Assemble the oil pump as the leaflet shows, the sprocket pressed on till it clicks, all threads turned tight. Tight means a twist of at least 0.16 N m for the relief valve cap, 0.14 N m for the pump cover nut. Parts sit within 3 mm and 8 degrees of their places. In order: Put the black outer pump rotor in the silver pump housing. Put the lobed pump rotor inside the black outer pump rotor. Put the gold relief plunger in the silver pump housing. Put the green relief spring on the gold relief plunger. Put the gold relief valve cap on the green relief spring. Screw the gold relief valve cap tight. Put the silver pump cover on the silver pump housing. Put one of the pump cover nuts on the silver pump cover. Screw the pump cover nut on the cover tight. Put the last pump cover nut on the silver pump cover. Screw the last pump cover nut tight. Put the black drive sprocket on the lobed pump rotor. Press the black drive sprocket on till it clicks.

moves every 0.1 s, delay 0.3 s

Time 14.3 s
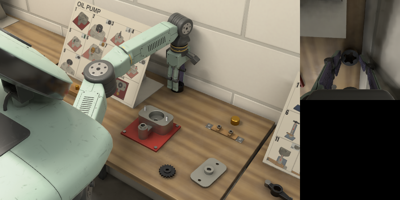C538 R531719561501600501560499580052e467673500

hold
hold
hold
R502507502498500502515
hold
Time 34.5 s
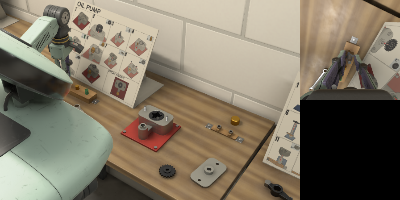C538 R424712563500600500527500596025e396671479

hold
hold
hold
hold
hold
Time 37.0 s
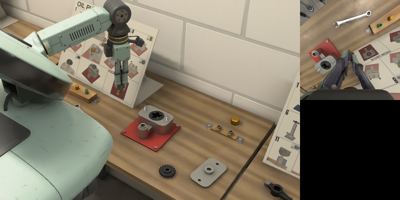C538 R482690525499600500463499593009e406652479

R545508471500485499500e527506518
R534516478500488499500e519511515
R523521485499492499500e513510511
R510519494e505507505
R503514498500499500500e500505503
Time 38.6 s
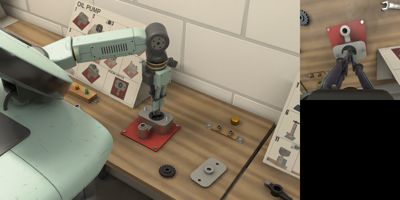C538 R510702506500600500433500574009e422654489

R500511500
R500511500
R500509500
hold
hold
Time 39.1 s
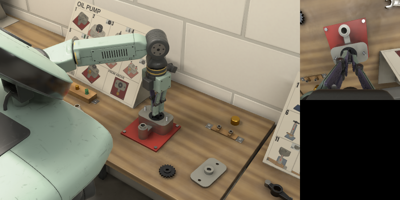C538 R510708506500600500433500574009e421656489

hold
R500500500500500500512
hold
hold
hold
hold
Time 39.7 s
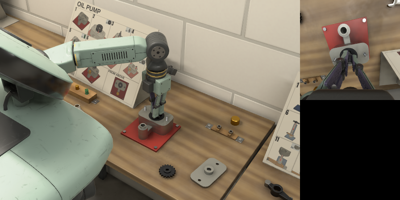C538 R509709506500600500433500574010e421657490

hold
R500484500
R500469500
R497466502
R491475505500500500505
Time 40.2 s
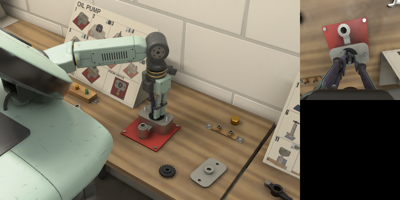C538 R509709506500600500433500574021e421657490

R476482516
R462487524
R452494530500499500500
R451502531
R451507531
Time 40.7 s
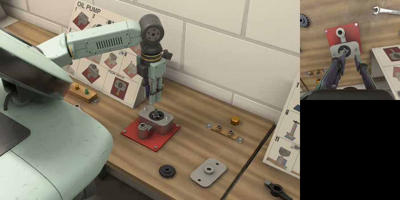C538 R503695511500600500433500574026e419652487

R451507531500499501500
R450506531
R450506531
R451507531
R451507532
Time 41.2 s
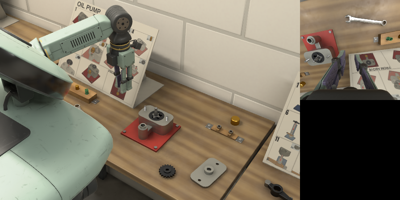C538 R478696527500600500432500573026e405657481

R451507531500499500500
R451508531
R453512529
R457515527e495505497
R466520522501499501500e496501496
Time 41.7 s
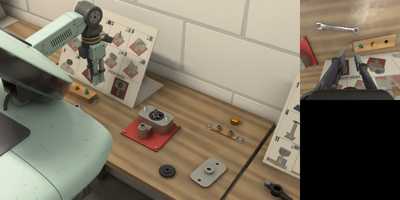C538 R453700543501600499431501573026e397663477

R477521515e497501498
R489518508
R496513503
R500507500
hold
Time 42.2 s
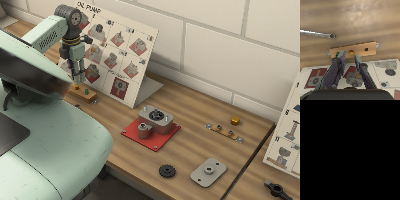C538 R435709554500600500430501572026e394665476

hold
R501500500
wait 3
R500506500
R500511501
R500513501
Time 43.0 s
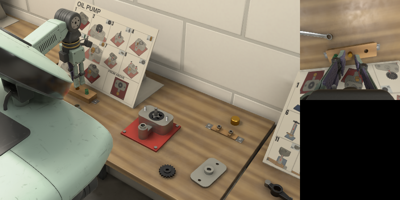C538 R435711554500600500430500572026e394667476

R500511500
hold
R500502500
hold
R500500500500500500474
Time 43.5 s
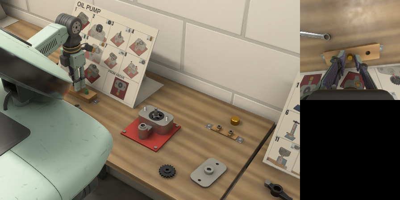C538 R435716555500600500430500572026e393669476

hold
hold
R500500500
hold
hold
hold
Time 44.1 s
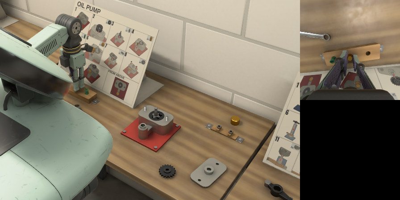C538 R435717555500600500430500572012e393669476

hold
hold
hold
hold
hold
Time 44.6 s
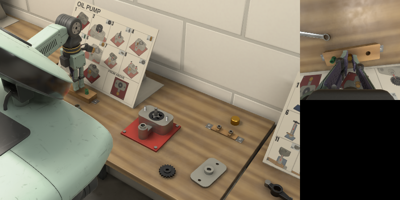C538 R435717555500600500430500572011e393669476

R500493500
R501485499
R507475494
R514470487
R525473476
R533481467
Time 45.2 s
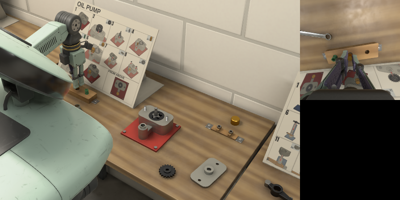C538 R435713554500600500430500572011e393668476

R538488462
R539492461
R540494461
R541494460
R542494460
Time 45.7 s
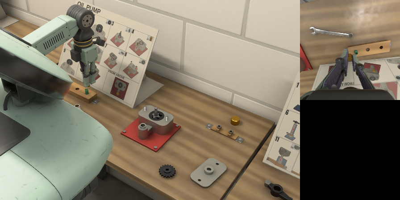C538 R450702540499600501430499572011e393660472

R540494461
R541494461
R541494460
R540495461e515498512
R541496461e518504517
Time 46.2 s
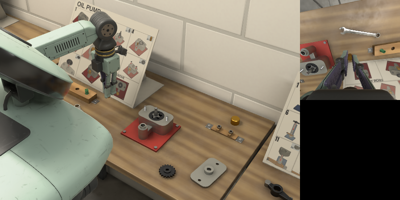C538 R471699519499600501430499572011e395655472

R539500463e520501517
R536503466
R529508471e518499513
R522513479e514514517
R512514489e507518514
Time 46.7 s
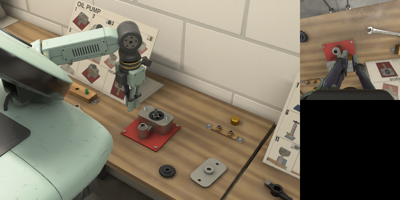C538 R491697499499600500430499572011e404653477

R505512496
hold
R500502500
hold
hold
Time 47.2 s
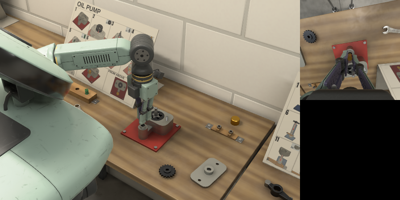C538 R499703491500600500430500572011e410656484

R500503501499501499500
R500506501498500498500
R500508501498500498500
R500508500
R500508500
R500508500
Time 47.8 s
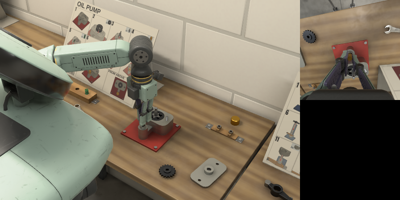C538 R499705492502600498431502572011e409658484

R500505500
hold
hold
R500500500500500500510
hold
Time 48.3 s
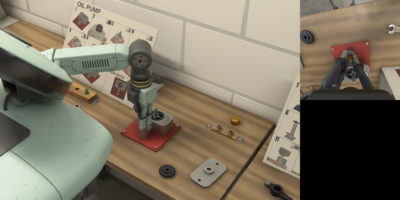C538 R499708491502600498431503572011e408660484

hold
hold
hold
hold
hold
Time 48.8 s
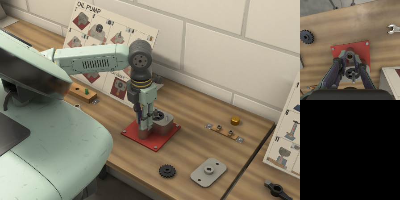C538 R499708491502600498431503572021e408660484

hold
R499495501
R496489504500500500503
R488484512501499500500
R479482521501498500500
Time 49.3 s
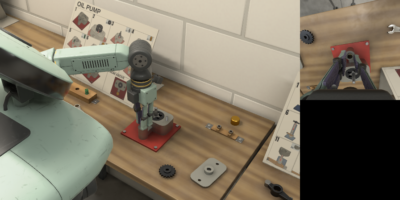C538 R499708491502600498431503572021e408660484

R471485530500497500500
R465490536500496501500
R462496539500496501500
R462499539501497501500
R462501539501497501500
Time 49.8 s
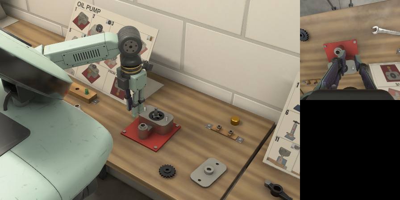C538 R489700501502600498428503570024e403659481

R463501538501497501500
R461502539500496501500e491499491
R462502539501496501500e494491490
R462502539501496501500e496494493
R463503538501497501500
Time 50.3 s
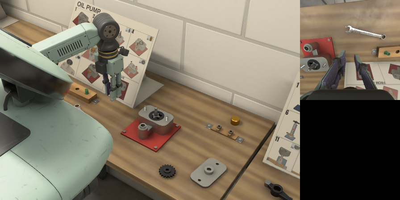C538 R472700519501600499425502566024e396663476

R465508536501497501500
R468512533501497501500
R476516525
R485519517501499500500
R493517508
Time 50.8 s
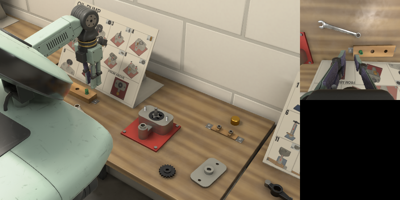C538 R451703541501600499420501560024e394662474

R498512503
R501506500
hold
hold
hold
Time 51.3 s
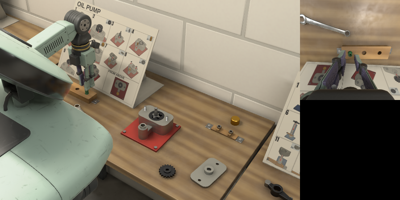C538 R445710547501600500419501559024e393667475

hold
R500505500
R499511501
R499513501
R500510500
R500506500
R500502500
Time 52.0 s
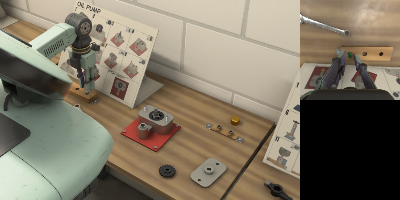C538 R445712547500600500419500559024e393668475

hold
R500500500500500501475
R500500500
R500500500500500500500
hold
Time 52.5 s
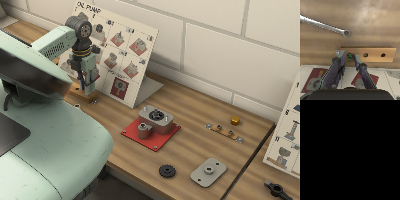C538 R445715547500600500419500559024e392669475

hold
hold
hold
hold
hold
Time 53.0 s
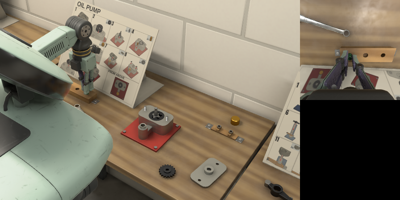C538 R445715547500600500419500559011e392669476

hold
R500491500
R501482499
R506473494
R513470488
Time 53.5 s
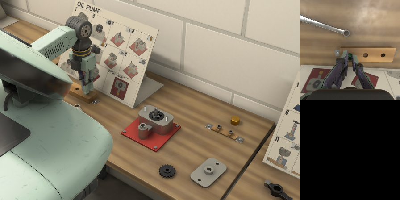C538 R445715547500600500419500559010e392669476

R522474477
R532480468
R537487462
R539491460
R539493460
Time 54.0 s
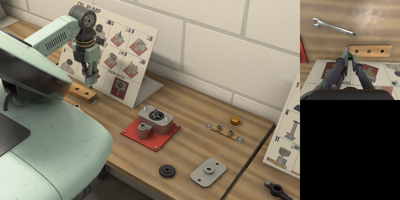C538 R452702540500600500419500559010e394663474

R539493460
R539493460
R540494459
R541494459
R539496460
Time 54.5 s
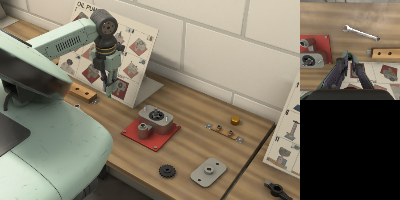C538 R471697520500600501419499559010e396657473

R539498461e519497514
R536502463e520506519
R530508470e518507517
R521513479e513502510
R512514488e507503506
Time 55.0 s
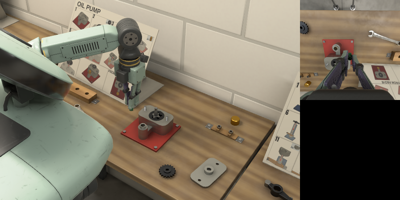C538 R489695501500600500419499559010e404651476

R504511496
R501507500
hold
R500500500
hold
